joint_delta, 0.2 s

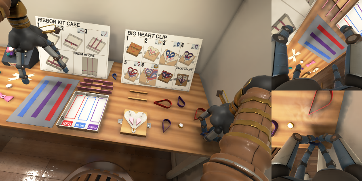R joints 11 -13 22 103 5 -91 97, 369 -465 54, 0 0 -100, -62 -79 0, 25, tips 0 -24 179, 22 0 178, 0 21 179, -22 0 179. L joints 0 -5 13 111 1 -106 77, 479 340 159, 0 0 -100, 0 -100 0, 195, tips 0 110 179, 110 0 179, 0 -110 179, -110 0 179. Torso joints 638. Camera 67 -150 569, 67 7 -74, 19 -98 8

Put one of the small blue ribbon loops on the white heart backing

R460456469540506499503485t500503499i497500498m500496498r505500498
